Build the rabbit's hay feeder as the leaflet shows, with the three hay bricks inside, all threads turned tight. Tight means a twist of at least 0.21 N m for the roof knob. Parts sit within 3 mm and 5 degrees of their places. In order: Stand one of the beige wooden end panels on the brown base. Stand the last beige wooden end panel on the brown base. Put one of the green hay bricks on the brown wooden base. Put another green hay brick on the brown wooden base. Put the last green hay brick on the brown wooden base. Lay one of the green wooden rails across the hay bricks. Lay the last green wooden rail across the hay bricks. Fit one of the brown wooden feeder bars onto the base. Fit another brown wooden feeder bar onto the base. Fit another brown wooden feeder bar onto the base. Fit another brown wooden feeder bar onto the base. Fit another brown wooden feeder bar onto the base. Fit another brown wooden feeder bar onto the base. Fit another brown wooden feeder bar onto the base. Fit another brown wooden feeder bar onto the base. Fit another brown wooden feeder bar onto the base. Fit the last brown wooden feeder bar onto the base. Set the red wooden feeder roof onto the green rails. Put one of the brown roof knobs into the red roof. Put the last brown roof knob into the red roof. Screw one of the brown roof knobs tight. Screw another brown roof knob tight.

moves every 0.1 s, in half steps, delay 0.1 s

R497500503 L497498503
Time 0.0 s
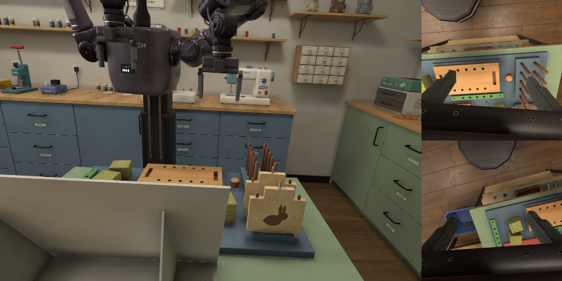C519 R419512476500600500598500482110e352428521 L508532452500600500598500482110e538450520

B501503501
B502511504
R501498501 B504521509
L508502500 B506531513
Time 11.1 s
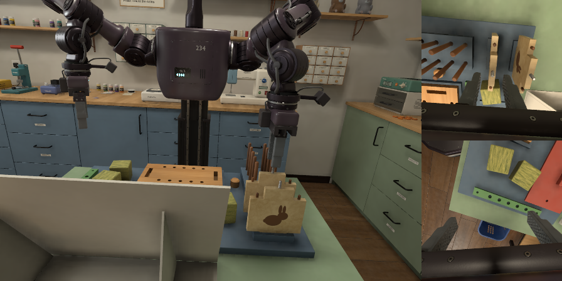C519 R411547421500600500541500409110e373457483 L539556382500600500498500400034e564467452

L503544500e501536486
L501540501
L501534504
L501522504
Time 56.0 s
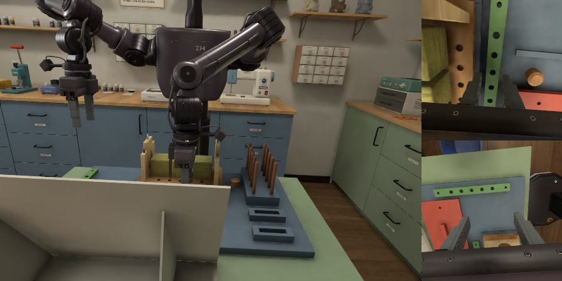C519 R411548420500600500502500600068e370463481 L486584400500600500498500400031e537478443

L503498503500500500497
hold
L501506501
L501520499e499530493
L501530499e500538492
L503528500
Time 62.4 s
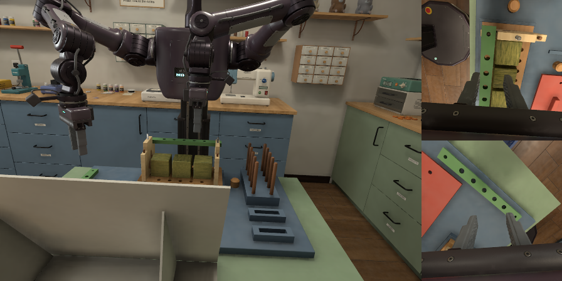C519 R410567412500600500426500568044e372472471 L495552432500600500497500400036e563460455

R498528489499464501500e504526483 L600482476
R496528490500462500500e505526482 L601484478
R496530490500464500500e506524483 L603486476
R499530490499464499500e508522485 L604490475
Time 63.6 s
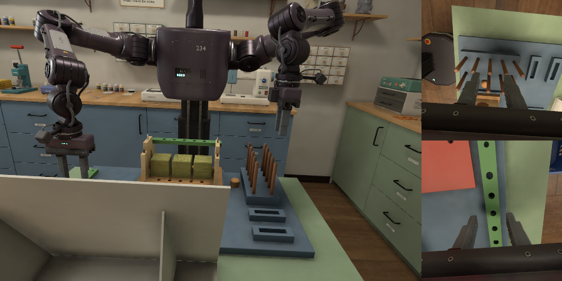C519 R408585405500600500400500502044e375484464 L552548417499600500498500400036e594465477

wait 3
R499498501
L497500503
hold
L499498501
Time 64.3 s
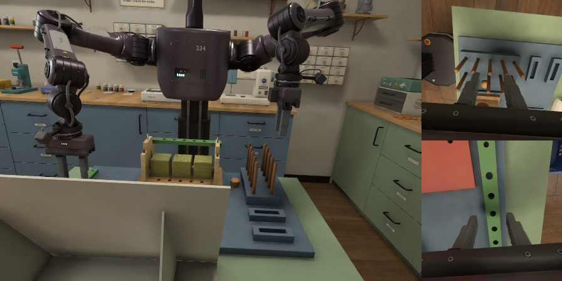C519 R408585405500600500400500503044e375484464 L551548417500600500498500400036e594465477

hold
hold
R499516501
R497532503
R497534503
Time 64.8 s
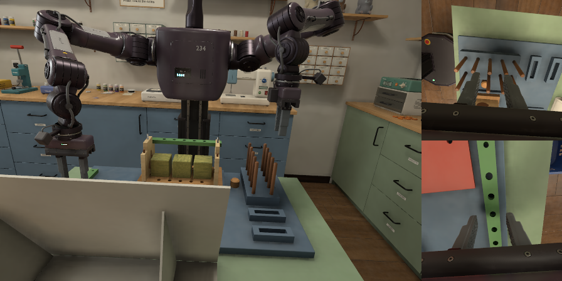C519 R408587405500600500400500503044e375485464 L551548417500600500498500400036e594465477

R499528501
R501516501
hold
R500498503
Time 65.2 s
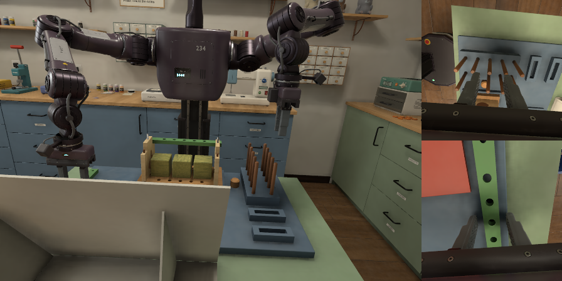C519 R407593405500600500400500503044e376488462 L551548417500600500498500400036e594465477

R500498503499500501460
R500498503499500501460
R500498503500500500460
hold
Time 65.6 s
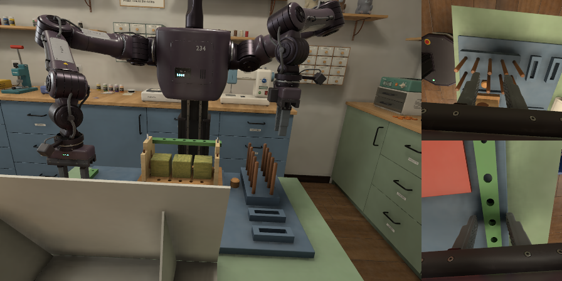C519 R408593405500600500400500502044e376488463 L551548417500600500498500400036e594465477

hold
R499500501500500500465
hold
hold
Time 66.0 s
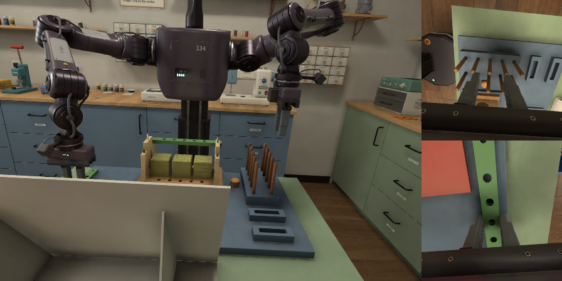C519 R407593405500600500400500503023e376488463 L551548417500600500498500400036e594465477

R500496503
R500476503
R501450501
R508424503500504500500
R517408506500510500500
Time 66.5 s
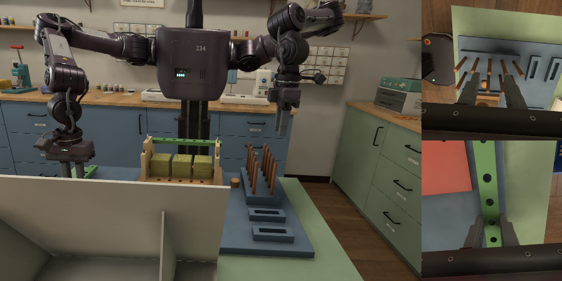C519 R407588405500600500400500503023e375485464 L551548417500600500498500400036e594465477

R529402506500518500500e508460503
R541406506500526500500e519458497
R552418507500530500500e527456491
R559432508501534499500e535456487
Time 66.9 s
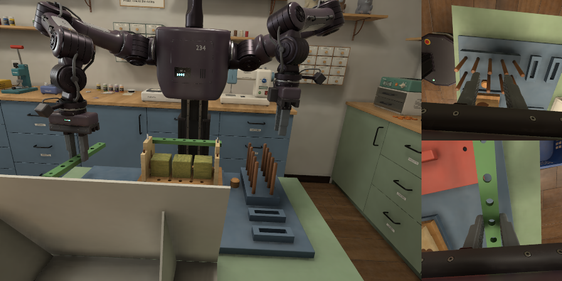C519 R414567406500600499401500516023e375476466 L551547417500600500498500400036e594465477

R559444508501536499500e539458486
R558456510500536500500e539464486
R556464508500536500500e542464486
R556470508500534500500e542472486
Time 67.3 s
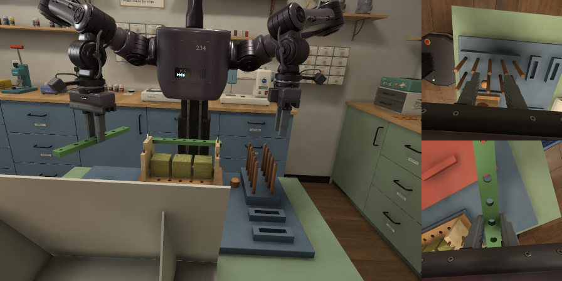C519 R427554407500600500409500542023e382467464 L551548417500600500498500400036e594465477

R558476510500534500500e540480485
R558478510500536500500e542478486
R556482508500536500500e540484485
R558486510500536497500e538494482
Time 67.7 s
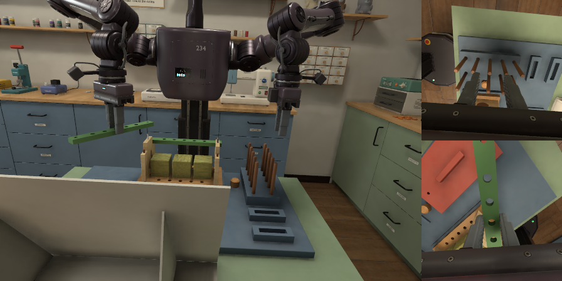C519 R440549409499600500424500565023e391461462 L551548417500600500498500400036e594465477

R556490508500536497500e540490485
R556494508500536500500e546488485
R556496508500536500500
R556498508499534499500
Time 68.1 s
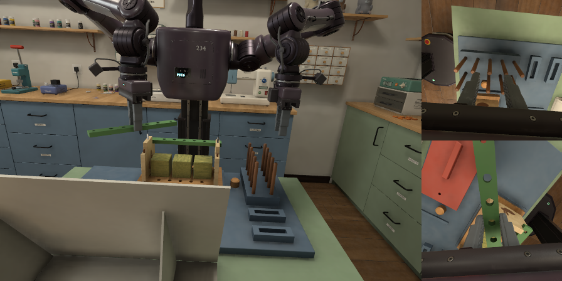C519 R453547410500600500445500584023e399458459 L551548417500600500498500400036e594465477

R556502508499534499500e546496485
R556504508500536500500e551494488
R556508508500536500500e547508484
R556514511499536499500e543518479
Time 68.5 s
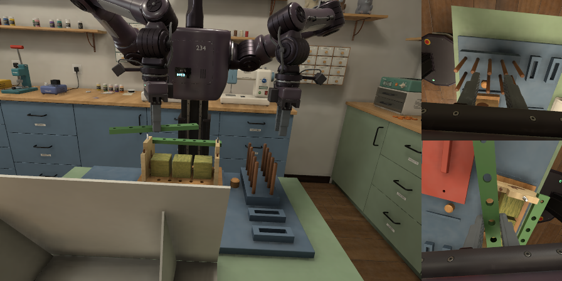C519 R466547411500600500470500595023e408458456 L551548417500600500498500400036e594465477

R553520508499534499500
R548526508500530497500
R532532506500522500500
R518530505500514500500
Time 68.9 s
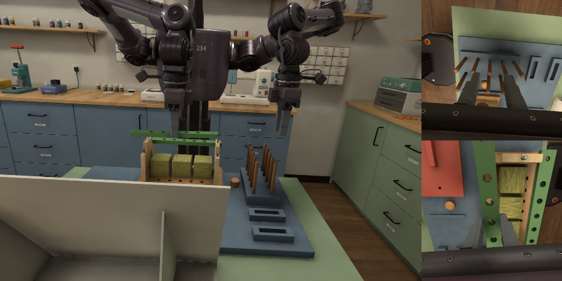C519 R478552413500600500496500600023e417462452 L552548417500600500498500400036e594465477

R507518505
R500504503
hold
hold
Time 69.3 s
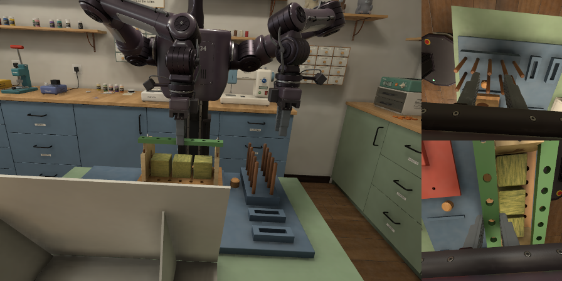C519 R481556413500600500502500600023e419465450 L551548417500600500498500400036e594465477

hold
hold
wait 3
R497516503
R497532503
